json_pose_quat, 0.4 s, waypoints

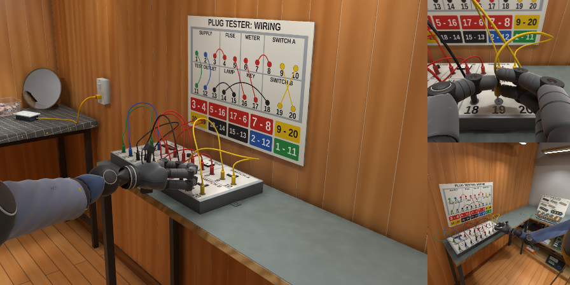R 768 -99 96, 98 17 -13, 16 -98 -7, 0, tips 0 -14 159, 15 5 160, -15 12 160. Base. Camera 244 -1148 546, 47 83 -30, 87 -49 1
{"arm": {"position": [0.768, -0.099, 0.096], "rotation": [0.078, -0.751, -0.039, -0.655], "gripper": 0.000, "thumb": [0.000, -0.014, 0.159], "index": [0.015, 0.005, 0.160], "middle": [-0.015, 0.012, 0.160]}, "base": [0.000, 0.000, 0.000]}

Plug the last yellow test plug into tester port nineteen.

{"arm": {"position": [0.771, -0.100, 0.090], "rotation": [0.070, -0.749, -0.052, -0.656], "thumb": [0.000, -0.010, 0.157], "index": [0.015, 0.003, 0.159], "middle": [-0.015, 0.009, 0.159]}, "base": [0.000, 0.000, -0.001]}
